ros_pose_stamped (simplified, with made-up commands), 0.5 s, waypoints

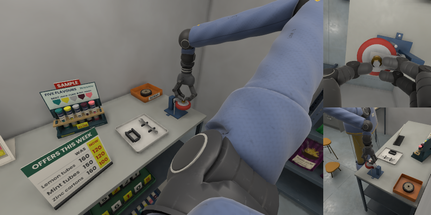R 322 -826 130, 0 -1 -100, 98 -19 0, 14, tips 0 -20 159, 15 18 161, -15 15 159. Base. Head -62 34. Camera 92 -88 580, 39 -73 -56, -88 -47 0
pose: {position: {x: 0.3219, y: -0.8264, z: 0.1295}, orientation: {x: 0.772, y: 0.636, z: -0.004, w: 0.001}}
gripper: {position: 0.0143}
thumb: {thumb_x: 0.0000, thumb_y: -0.0202, thumb_z: 0.1592}
index: {index_x: 0.0152, index_y: 0.0184, index_z: 0.1609}
middle: {middle_x: -0.0152, middle_y: 0.0147, middle_z: 0.1591}
base: {forward: 0.0000, left: 0.0000, turn_left: 0.000}
head: {pan: -1.084, tilt: 0.591}

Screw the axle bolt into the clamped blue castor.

pose: {position: {x: 0.3283, y: -0.8239, z: 0.1297}, orientation: {x: 0.392, y: 0.920, z: -0.004, w: 0.000}}
gripper: {position: 0.0149}
thumb: {thumb_x: 0.0000, thumb_y: -0.0195, thumb_z: 0.1587}
index: {index_x: 0.0152, index_y: 0.0187, index_z: 0.1608}
middle: {middle_x: -0.0152, middle_y: 0.0169, middle_z: 0.1599}
base: {forward: 0.0001, left: 0.0006, turn_left: 0.000}
head: {pan: -1.083, tilt: 0.591}
